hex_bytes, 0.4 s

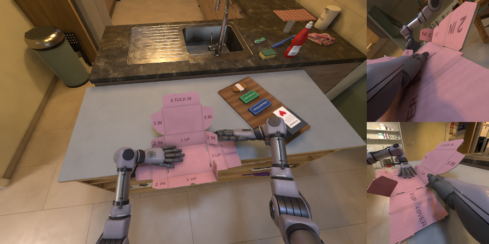R 233 694 278, -43 78 -45, -81 -12 57, 29, tips 55 104 74, 30 143 98, 5 154 102, -20 145 97, -44 123 85. L -91 759 227, 36 93 10, -92 37 -11, 31, tips 55 -104 75, 30 -145 95, 5 -155 100, -20 -144 97, -44 -119 89. Base. Head 0 58. Camera 1550, 0 85 53, 100 0 0

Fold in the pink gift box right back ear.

A3C81F7F4866AA2A12B13800800800800800800800800800800800800800800800800800800800800800D5F800800800800800800800800800800800800800800800800800800800800
